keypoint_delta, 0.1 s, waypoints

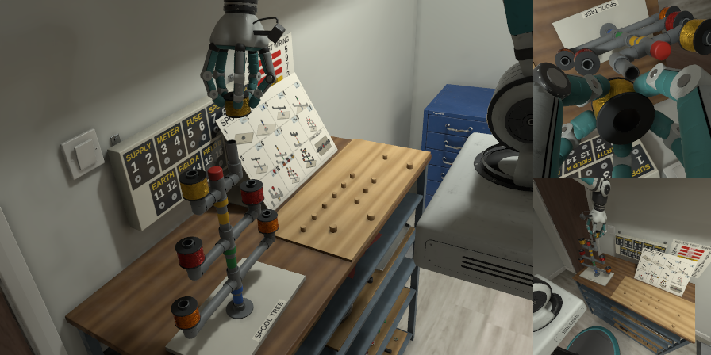R -86 310 831, -15 95 -27, -97 -9 22, 42, tips 0 -30 146, 29 -10 146, 18 24 146, -16 23 146, -28 -10 146. Base. Camera 767, -5 50 86, 100 10 0

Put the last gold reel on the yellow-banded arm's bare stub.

R485524477486498502515500495t500509496i486507494m493488495r510489494l515503494 B500500500
